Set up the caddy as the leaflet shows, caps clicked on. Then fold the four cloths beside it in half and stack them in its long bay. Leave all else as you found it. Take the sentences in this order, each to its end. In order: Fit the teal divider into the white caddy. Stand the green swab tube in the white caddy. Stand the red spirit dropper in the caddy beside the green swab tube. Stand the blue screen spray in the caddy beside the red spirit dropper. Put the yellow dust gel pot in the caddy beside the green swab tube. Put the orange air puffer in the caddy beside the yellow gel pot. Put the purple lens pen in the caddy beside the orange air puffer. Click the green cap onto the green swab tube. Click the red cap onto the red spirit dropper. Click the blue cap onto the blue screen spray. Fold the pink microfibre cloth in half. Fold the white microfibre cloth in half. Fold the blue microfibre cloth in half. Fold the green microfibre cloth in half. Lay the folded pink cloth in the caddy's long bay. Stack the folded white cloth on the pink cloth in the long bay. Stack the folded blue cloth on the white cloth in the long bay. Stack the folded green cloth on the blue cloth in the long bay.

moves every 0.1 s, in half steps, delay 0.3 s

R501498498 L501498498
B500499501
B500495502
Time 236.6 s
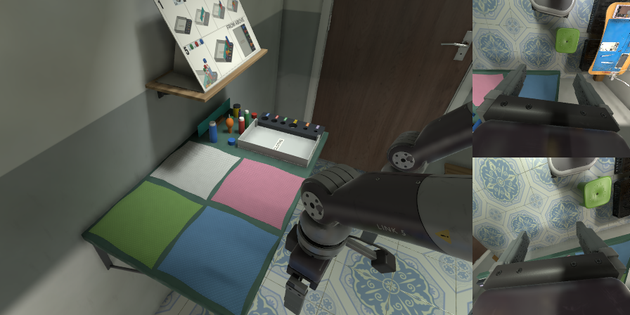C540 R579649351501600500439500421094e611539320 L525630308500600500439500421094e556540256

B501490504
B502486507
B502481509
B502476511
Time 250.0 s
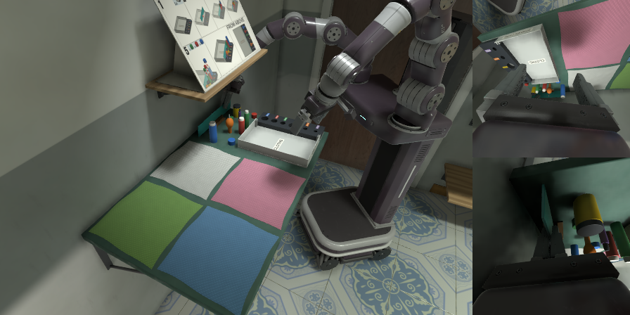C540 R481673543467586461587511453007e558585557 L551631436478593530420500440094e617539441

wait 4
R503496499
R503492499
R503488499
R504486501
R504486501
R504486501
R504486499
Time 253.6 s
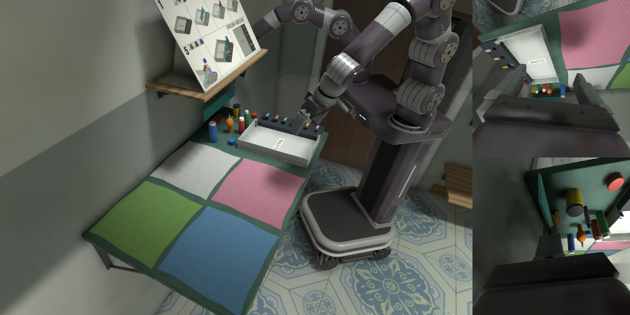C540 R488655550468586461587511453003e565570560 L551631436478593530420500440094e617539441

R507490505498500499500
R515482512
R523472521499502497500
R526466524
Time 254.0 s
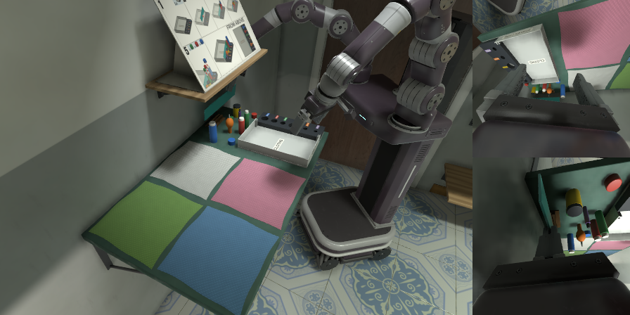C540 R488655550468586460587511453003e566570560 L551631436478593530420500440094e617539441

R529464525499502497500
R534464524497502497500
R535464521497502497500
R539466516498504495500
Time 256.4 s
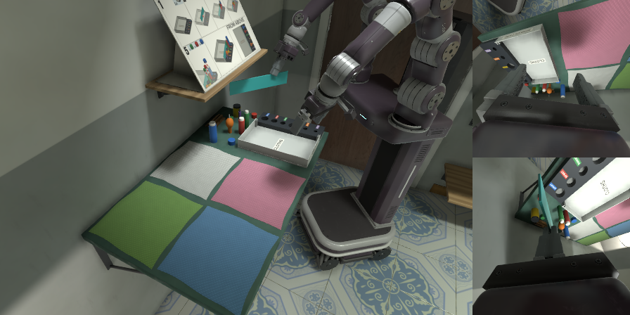C540 R538630536454587480539500408003e617536546 L551631436478593530420500440094e617539441

R529492453498524499500
R529496453498524499500
R527500452498524499500
R526504454497526501500
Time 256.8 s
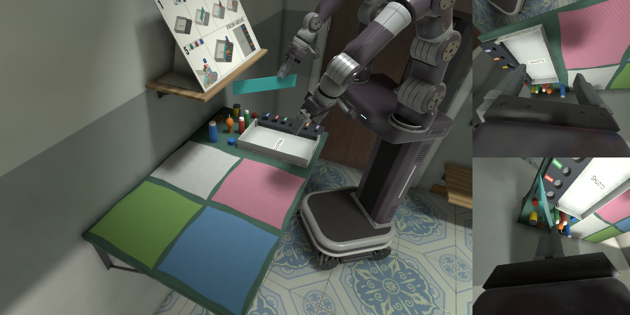C540 R544628526452587489523500403003e622532544 L551631436478593530420500440094e617539441

R526510454497526501500
R526514454497526501500
R526516456498526499500
R526520456498526499500
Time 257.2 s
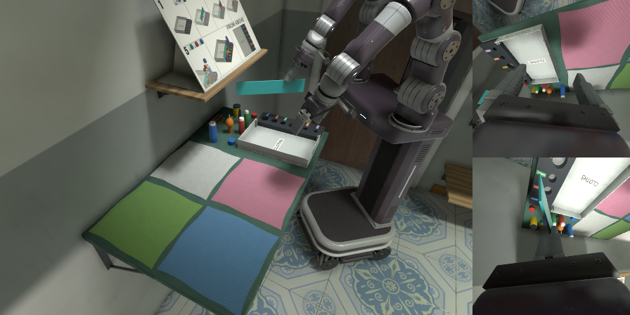C540 R549629516450587498505500400003e625533543 L551631436478593530420500440094e617539441

R526524454498526499500
R529526453498524499500
R530528451498524499500
R530530451498526499500
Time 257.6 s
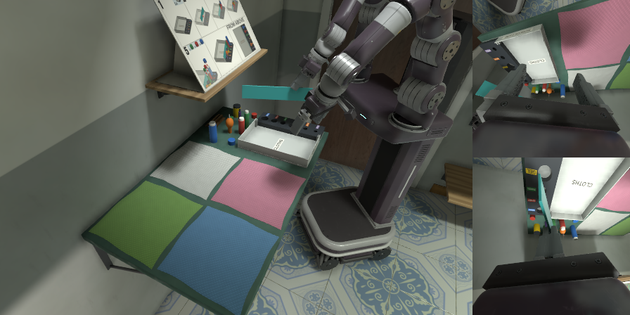C540 R555634505451587508483500401003e620536536 L551631436478593530420500440094e617539441

R528530457498524499500
R525532464500522500500
R522536472500518500500
R519540475498514499500
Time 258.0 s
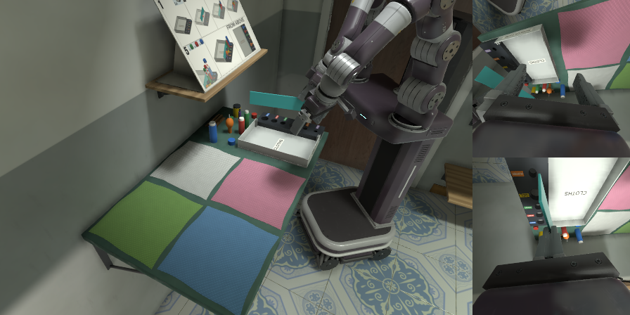C540 R561640495453587517465500406003e616540525 L551631436477593530420500440094e617539441

R515540482498512499500
R512538489497508501500
R508534494
R504526499500500500500
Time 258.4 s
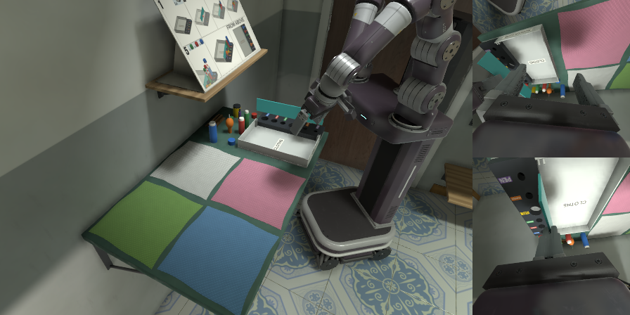C540 R565647489455587522455500411003e613544517 L551631436477593530420500440094e617539441

R502516501
hold
R501498503
hold
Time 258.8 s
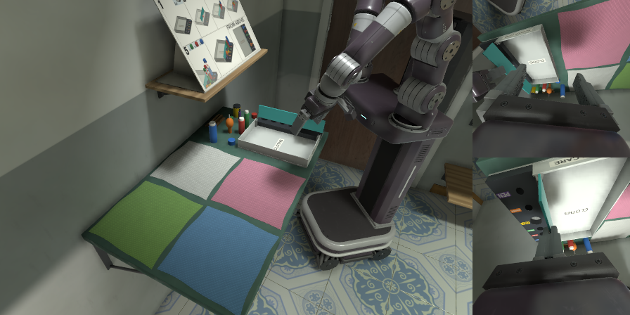C540 R566655488456587523453500412003e611549511 L551631436477593530420500440094e617539441

hold
hold
R501498503
hold
hold
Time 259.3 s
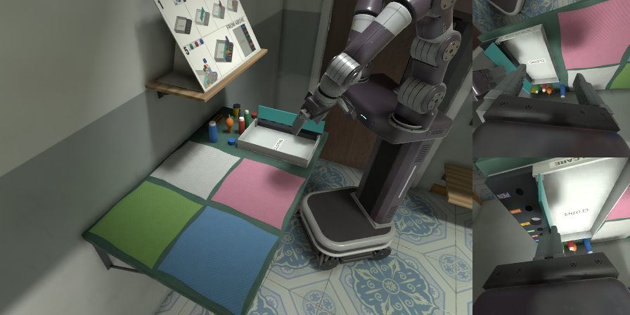C540 R566655488456587523453500412003e611549511 L551631436478593530420500440094e617539441

R498502506
R495504507
R493508508
R490512509502500501500
R493510508
R495506507
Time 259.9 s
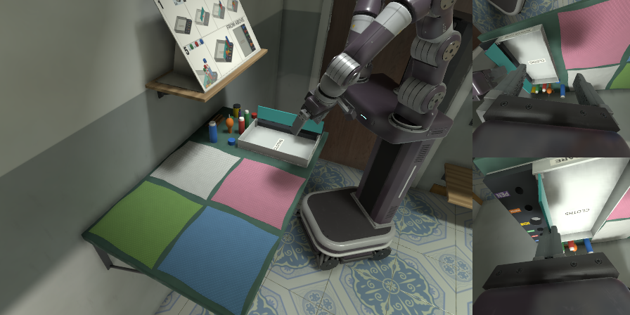C540 R565655489456587523453500412003e611549511 L551631436477593530420500440094e617539441

hold
hold
hold
R502500501
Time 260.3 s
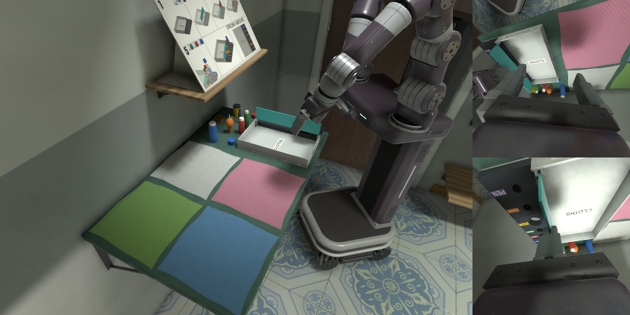C540 R563658490456587524453501412003e609550510 L551631436478593530420500440094e617539441

R502502501
R501504503
R501508503
R501510503
R502508501
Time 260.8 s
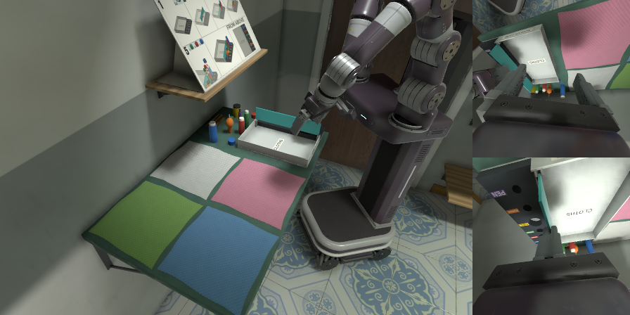C540 R563658490456586524453501412003e609551510 L551631436478593530420500440094e617539441

R502506501
hold
hold
R504500501
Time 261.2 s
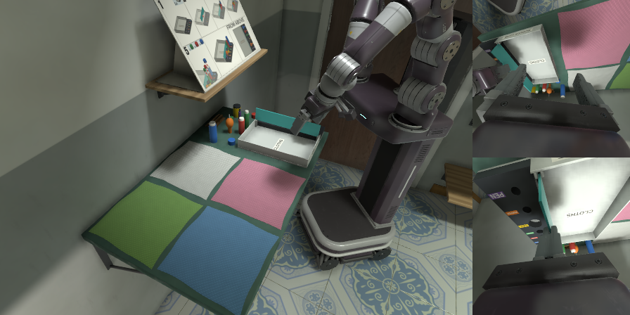C540 R563660490455586525453501412003e609552509 L551631436477593530420500440094e617539441

hold
R504500499
R506500500
hold
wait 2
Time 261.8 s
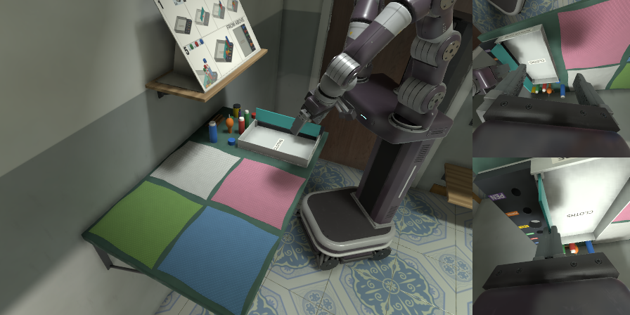C540 R564660490455586525453501412003e609552508 L551631436478593530420500440094e617539441

R501500503
R502506501
R502508501
R502508501
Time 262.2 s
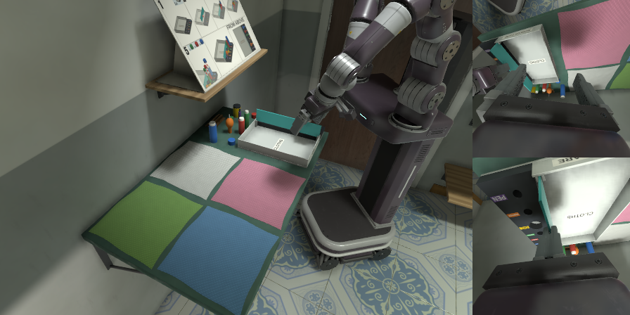C540 R564660490456587524453501412003e609552509 L551631436478593530420500440094e617539441

R501508503
R501510503
R501510503
R502508501
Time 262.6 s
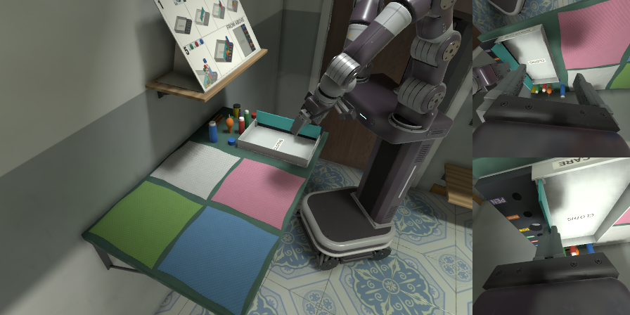C540 R564663490456587524453501412003e608553507 L551631436478593530420500440094e617539441

R502508501
R501510503
R501510503
R502508501
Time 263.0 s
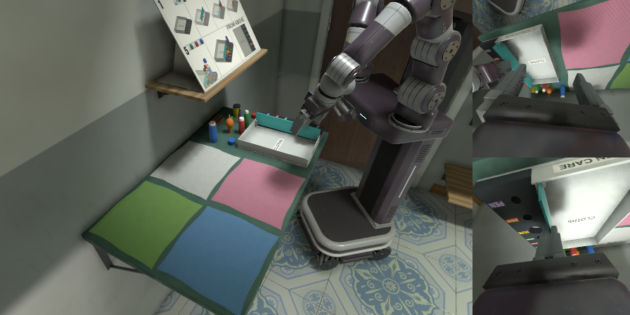C540 R564665490456587524453501412003e607555507 L551631436478593530420500440094e617539441

R502508501
R501508503
R501498503
hold
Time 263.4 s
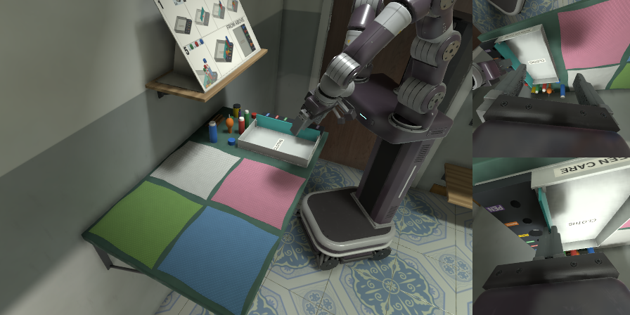C540 R564667490456587524453501412003e607557505 L551631436478593530420500440094e617539441

hold
hold
hold
hold
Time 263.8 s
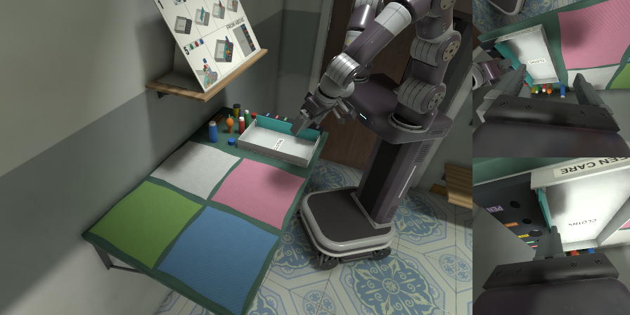C540 R564667490456587524453501412003e607557505 L551631436478593530420500440094e617539441

R501498503500500500531
hold
hold
hold
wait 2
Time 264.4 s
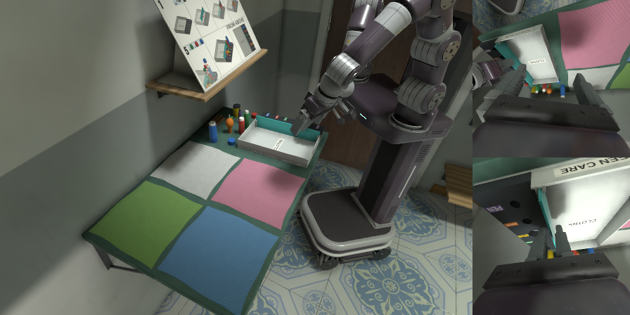C540 R564667490456587524453501412034e607557505 L551631436478593530420500440094e617539441

R499484504
R494470504
R489462507497502501500
R481462512
R461466520
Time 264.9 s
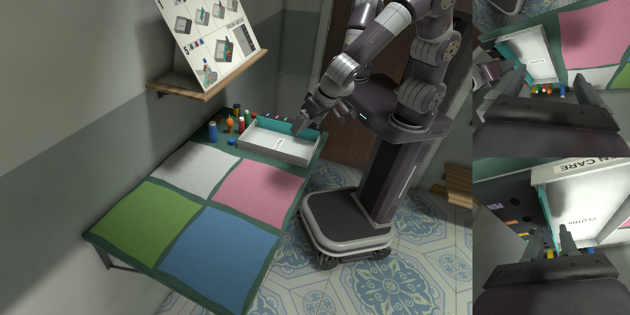C540 R563664490456587524453501412034e607554507 L551631436478593530420500440094e617539441

R442474526
R431484529
R426492531
R426494531
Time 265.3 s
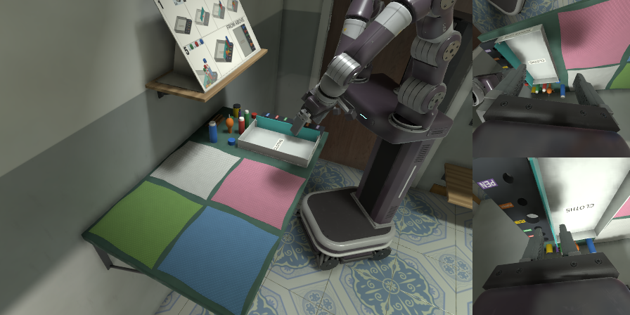C540 R557658493456587523452500412034e606551511 L551631436477593530420500440094e617539441

R426494531
R428494532
R426494531
R421496532
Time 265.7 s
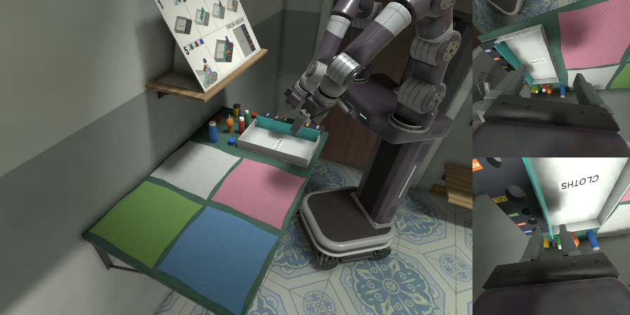C540 R541657499457587524452500412034e599551515 L551631436477593530420500440094e617539441

R419498533
R432502531
R449504525
R464508519
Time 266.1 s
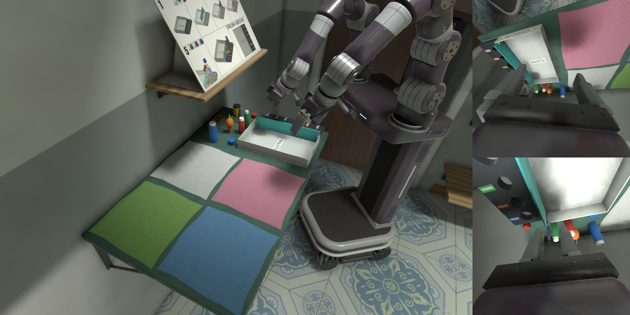C540 R522656507457587524452500412034e588555518 L551631436477593530420500440094e617539441

R471510515
R487508508
hold
R502498501
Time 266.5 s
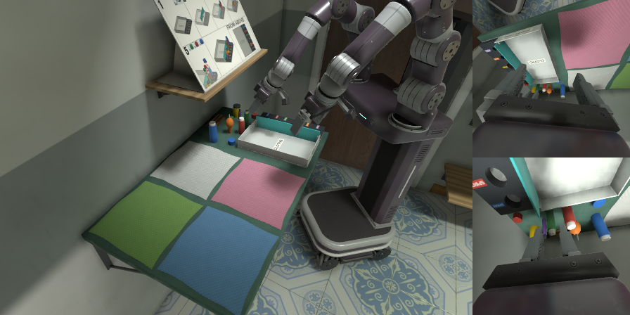C540 R514658511456587524452500412034e583557520 L551631436477593530420500440094e617539441

hold
hold
R499504504
R494508504
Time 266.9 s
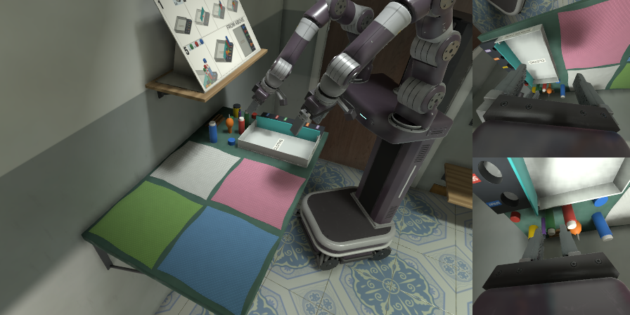C540 R512659511456587524452500412034e581559520 L551631436477593530420500440094e617539441

R491514507
R488520511500498500500
R485522512
R486522510
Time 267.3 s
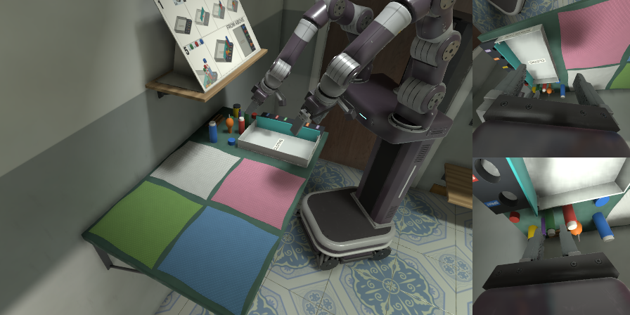C540 R511660512456587524452500412034e581559520 L551631436477593530420500440094e617539441

R487522508
R489522509
R491518507
R496512505502500501500
